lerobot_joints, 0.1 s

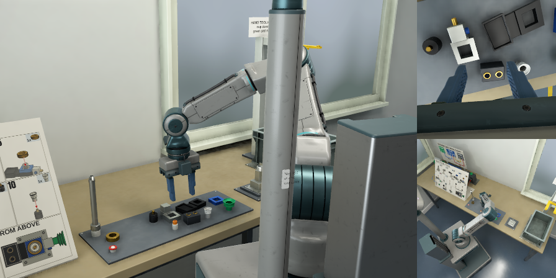R joints 26 53 70 114 -63 64 -118, 488 164 82, 3 -8 -100, 21 -97 8, 54. Torso joints 499. Base. Camera -665 463 610, 91 -30 -29, -31 -95 1
{"j1.pos": 26.4, "j2.pos": 53.0, "j3.pos": 69.6, "j4.pos": 113.8, "j5.pos": -63.0, "j6.pos": 63.9, "j7.pos": -118.4, "grip.pos": 49, "t1.pos": 499.5, "forward.pos": 0.0, "left.pos": 0.0, "turn_left.pos": 0.0}

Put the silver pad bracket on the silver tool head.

{"j1.pos": 25.4, "j2.pos": 56.6, "j3.pos": 70.6, "j4.pos": 113.8, "j5.pos": -64.2, "j6.pos": 62.1, "j7.pos": -123.1, "grip.pos": 49, "t1.pos": 499.4, "forward.pos": 0.0, "left.pos": 0.0, "turn_left.pos": 0.0}
